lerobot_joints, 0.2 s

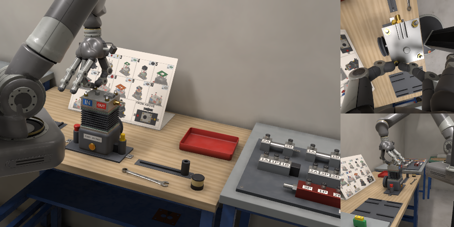R joints 3 32 64 111 -59 80 -149, 386 316 1002, 1 -16 -99, -91 -40 6, 6, tips 0 -17 158, 30 123 158, 0 12 161, -30 123 158. Torso joints 747. Base. Camera -183 -1186 1596, 47 79 -39, 88 -47 9
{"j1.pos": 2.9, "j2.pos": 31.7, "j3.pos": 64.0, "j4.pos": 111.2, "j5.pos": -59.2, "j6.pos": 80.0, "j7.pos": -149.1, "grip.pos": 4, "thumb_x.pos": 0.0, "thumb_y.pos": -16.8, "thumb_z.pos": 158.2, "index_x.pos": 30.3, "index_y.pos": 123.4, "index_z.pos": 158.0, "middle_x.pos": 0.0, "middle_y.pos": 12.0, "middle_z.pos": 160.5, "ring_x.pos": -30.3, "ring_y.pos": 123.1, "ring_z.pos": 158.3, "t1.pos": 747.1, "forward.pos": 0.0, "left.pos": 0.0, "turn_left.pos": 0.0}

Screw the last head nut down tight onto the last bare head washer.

{"j1.pos": 2.9, "j2.pos": 31.7, "j3.pos": 63.9, "j4.pos": 111.2, "j5.pos": -59.1, "j6.pos": 80.0, "j7.pos": -149.1, "grip.pos": 0, "thumb_x.pos": 0.0, "thumb_y.pos": -12.1, "thumb_z.pos": 155.5, "index_x.pos": 30.3, "index_y.pos": 115.4, "index_z.pos": 164.0, "middle_x.pos": 0.0, "middle_y.pos": 4.6, "middle_z.pos": 156.0, "ring_x.pos": -30.3, "ring_y.pos": 115.1, "ring_z.pos": 164.3, "t1.pos": 747.1, "forward.pos": -0.1, "left.pos": 0.0, "turn_left.pos": 0.0}
